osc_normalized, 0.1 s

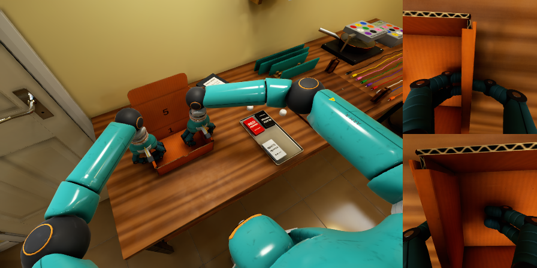R 550 -110 4, 0 -2 -100, 5 100 -2, 47, tips 0 -33 130, 12 31 131, -12 31 130. L 564 97 14, -1 -3 -100, 6 100 -3, 4, tips 0 9 127, 12 -12 130, -12 -12 129. Base. Camera 188 101 631, 49 -30 -82, -54 -84 -1

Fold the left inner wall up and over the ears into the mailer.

[0.000, 0.000, 0.000, 0.000, 0.000, 0.000, 0.28, 0.000, 0.000, 0.000, 0.000, 0.000, 0.000, 0.000, 0.000, 0.000, 0.000, 0.000, 0.000, 0.000, 0.000, 0.000, 1.00, 0.000, 0.033, 0.022, 0.000, -0.030, 0.017, 0.000, -0.017, 0.011, 0.000, 0.000, 0.000]
